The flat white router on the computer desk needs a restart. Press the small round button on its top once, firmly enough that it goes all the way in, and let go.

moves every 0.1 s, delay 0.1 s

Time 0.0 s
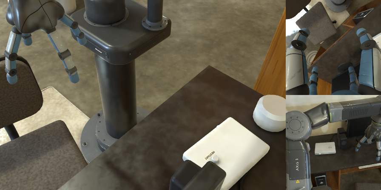C547 R450596368500600500572500431150t500414647i586500647m500586647r414500647e504540442

hold
Rt500508503i496500502m500496502r504500502
Rt500537510i481501507m500481507r519501507
Rt500569507i458503510m500458510r542502510
Rt500591489i447504507m499447507r553503507
Rt500578476i451503502m499451502r549502502
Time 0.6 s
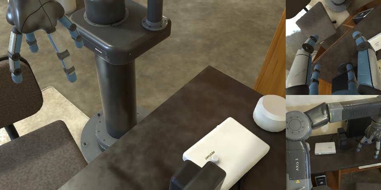C547 R450596368500600500572500431104t500449657i569501653m500569653r431501653e504540442

Rt500545478i470502499m499470499r530501499
Ri493501500m500494500r507500500
Rt500506495i497500499m500496499r503500499
Rt500499501i495498491m500490491r505499491
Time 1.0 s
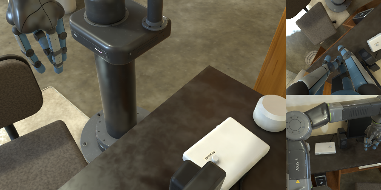C547 R450596368500600500572500431000t500521637i525504656m499529657r475503656e504540442

Rt500488507i492497475m501489473r508498474
Rt500483508i499496458m501492457r500498458
Rt500480509i506497465m501498459r494498463
Rt500482509i509499477m501493470
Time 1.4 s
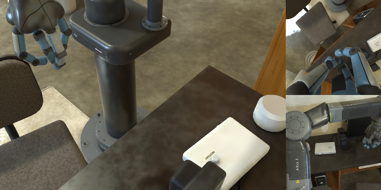C547 R450596368500600500572500431000t500520636i514501632m499529641r486501631e504540442

Rt500491503m500503488r496499492
Rt500496502m500503497r497500497
Rm500502498
Ri500500499m500500498e496496503
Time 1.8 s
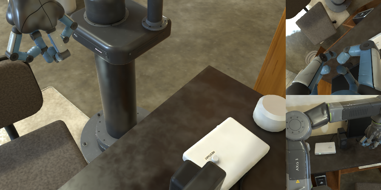C547 R450596368500600500572500431006t500501646i523500609m500523610r478500609e504540442

Ri500500499e491490507
Re485484511
Re481481513
Re479481514
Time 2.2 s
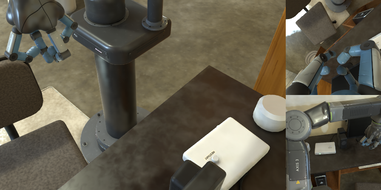C547 R450596368500600500572500431007t500500647i523500608m500523608r477500608e502538444

R504501499500499500500
R516505496500497500500
R531510493500494500500
R548516489500491500500e515504506
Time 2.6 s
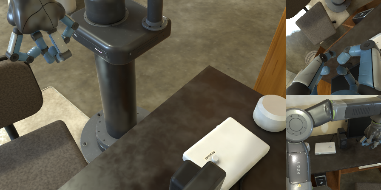C547 R452597368500600500573500431007t500500647i523500608m500523608r477500608e497534447

R560521486500489500500e516505506
R568524484500488500500e508501507
R570525483500487500500e503499505
R571526483500487500500e501500502
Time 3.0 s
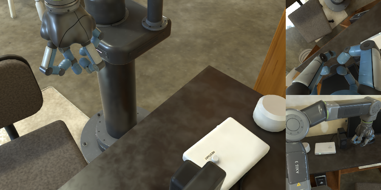C547 R468603364500600500579500439007t500500647i523500608m500523608r477500608e501535449

R571526483500487500500e504504497
R571528483499487500500e507508493
R570529484500487499500e510512489
R570531484499486499500e513516487
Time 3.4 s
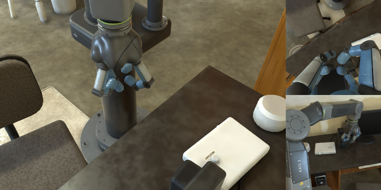C547 R490611359499600500587501451007t500500647i523500608m500523608r477500608e502536449

R569532484500486499500e515520484
R569534484500487499500e517524482
R567537484500487500500e520529480
R566540485500487500500e521533480
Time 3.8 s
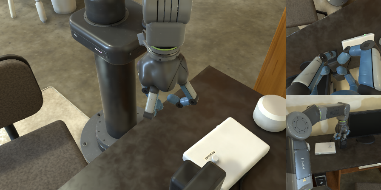C547 R512620354500600500593500464007t500500647i523500608m500523608r477500608e507542444

R563543486499487499500
R560547486499487499500
R554550487500487499500
R545552489500488499500
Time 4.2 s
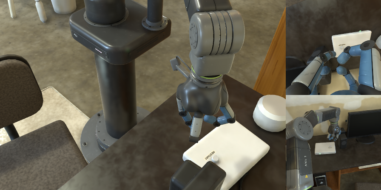C547 R532633349500600500598500478007t500500647i523500608m500523608r477500608e514553437

R534551492500489499500
R522543495499491499500
R512534498499494500500
R505520499
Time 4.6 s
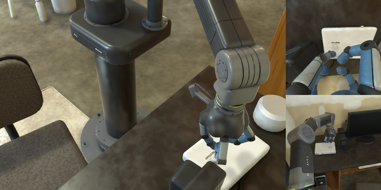C547 R544649347500600500600500490007t500500647i523500608m500523608r477500608e519566432

R502510500500498500500
hold
R500501500
hold
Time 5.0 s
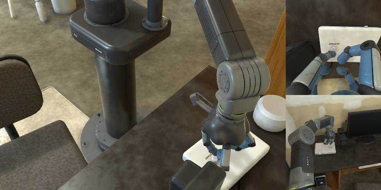C547 R546654346500600500600500493007t500500647i523500608m500523608r477500608e520568431

hold
R500501500
R500503500
R501505500
R501507500
R501507500
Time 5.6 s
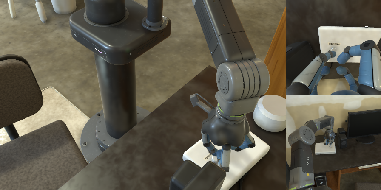C547 R546655346500600500600500494007t500500647i523500608m500523608r477500608e520569431

R501508500
R500508500e499501498
R500508500
R500508500
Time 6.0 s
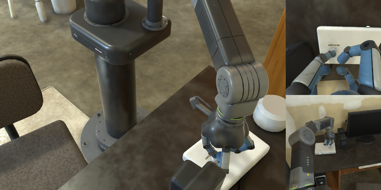C547 R546657346500600500600500494007t500500647i523500608m500523608r477500608e520570431

R500508500
R500508501
R500507500
R500506500
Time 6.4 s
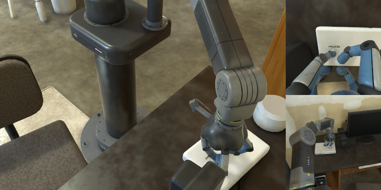C547 R546659346500600500600500493007t500500647i523500608m500523608r477500608e520571430

R501507500
R500500500
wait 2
Rt500498502
Rt500497502
hold
R500498501
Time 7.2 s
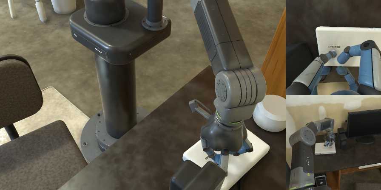C547 R546660346500600500600500494006t500501646i523500608m500523608r477500608e520571430

R500487501e496491501
R499474501t500497502e494485503
R495458501t500497501e492477506
R491446502t500500499e491472509
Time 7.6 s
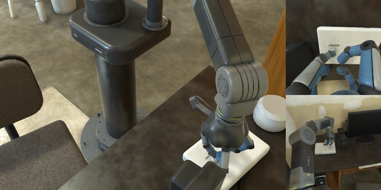C547 R545655347500600500600500494009t500498648i523500608m500523608r477500608e520569431

R484440504t500502499e489468512
R478441505e487466513
R472447507
R470456507
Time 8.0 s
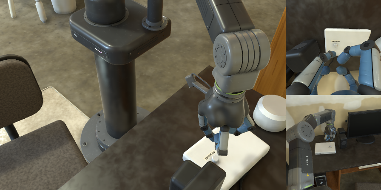C547 R541637348500600500600500494007t500500647i523500608m500523608r477500608e517560434

R473467507
R478477505
R486487503
R492494502
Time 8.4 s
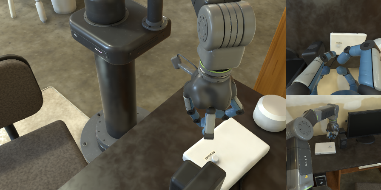C547 R532627350500600500600500493007t500500647i523500608m500523608r477500608e513551438

hold
hold
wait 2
Rt500494502i502500505m500501505r499500505
Rt500472508i512500523m500511523r489500523
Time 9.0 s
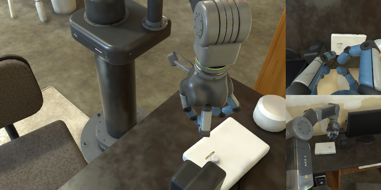C547 R531626350500600500600500494007t500500647i523500608m500523608r477500608e512550439

Rt500447508i536500538m500536538r464500538
Rt500433500i553500532m500553532r447500532
Rt500444493i547500516m500547516r453500516
Rt500464491
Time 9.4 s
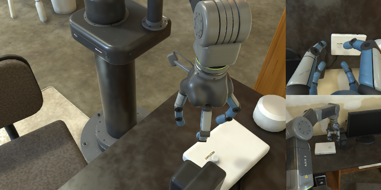C547 R531626350500600500600500494088t500450656i555500645m500555645r446500645e512550438

Ri514500498m500514498r486500498
hold
hold
hold
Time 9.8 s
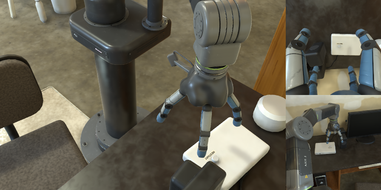C547 R531626350500600500600500494150t500415647i584500647m500584647r416500647e512550438

hold
hold
hold
hold
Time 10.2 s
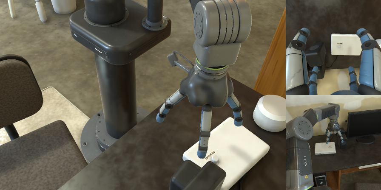C547 R531626350500600500600500494150t500414647i585500647m500585647r415500647e512550438

hold
hold
hold
hold
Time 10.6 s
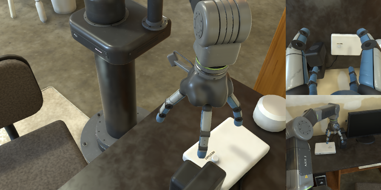C547 R531626350500600500600500494150t500414647i585500646m500585647r415500647e512550438

done
